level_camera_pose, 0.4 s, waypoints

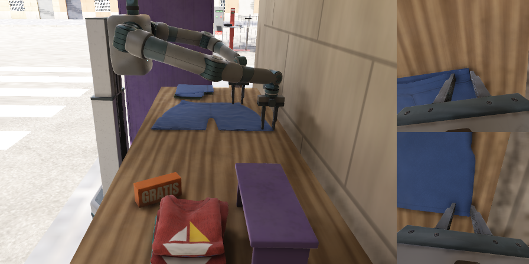R 367 578 1471, 0 100 0, 100 0 -1, 46. L 259 577 1903, 0 100 0, 100 0 -2, 46. Base. Camera 593, 0 38 92, 100 -1 0
R592645618500600500600500499046 L565644726500600500600500498046 B500500500

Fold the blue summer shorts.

L565645726500600500600500498043
